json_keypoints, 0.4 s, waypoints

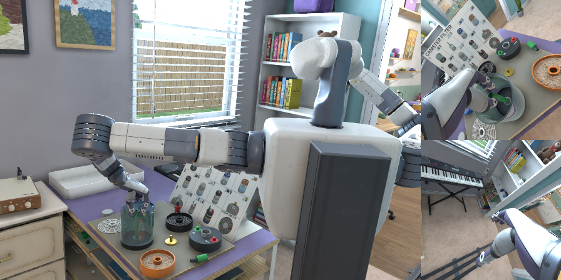R 606 -179 490, 0 0 -100, 100 0 0, 96, tips 15 -12 123, 21 106 124, 4 106 125, -13 107 122, -28 104 102. L 325 530 133, 0 0 -100, -56 83 0, 9, tips 15 -33 124, 24 -56 125, 6 -58 125, -10 -42 56, -22 -41 51. Camera -760 261 710, 97 2 -26, 4 -100 7
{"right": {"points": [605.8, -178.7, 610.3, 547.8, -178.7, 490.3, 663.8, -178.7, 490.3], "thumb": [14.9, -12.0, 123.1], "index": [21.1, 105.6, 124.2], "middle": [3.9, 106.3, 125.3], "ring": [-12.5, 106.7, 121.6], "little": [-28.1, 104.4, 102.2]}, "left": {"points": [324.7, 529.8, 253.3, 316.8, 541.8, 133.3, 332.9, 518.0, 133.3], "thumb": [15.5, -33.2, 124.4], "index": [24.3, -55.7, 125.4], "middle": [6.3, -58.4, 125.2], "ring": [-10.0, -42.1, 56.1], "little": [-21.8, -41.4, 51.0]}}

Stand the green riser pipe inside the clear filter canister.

{"right": {"points": [605.8, -178.6, 610.3, 547.8, -178.5, 490.3, 663.8, -178.6, 490.3]}, "left": {"points": [324.8, 529.9, 254.2, 310.8, 550.8, 134.2, 338.9, 509.1, 134.2], "thumb": [15.5, -23.9, 124.4], "index": [24.7, -69.6, 125.5], "middle": [6.6, -69.3, 125.2], "ring": [-9.9, -40.2, 60.9], "little": [-21.1, -39.5, 55.3]}}
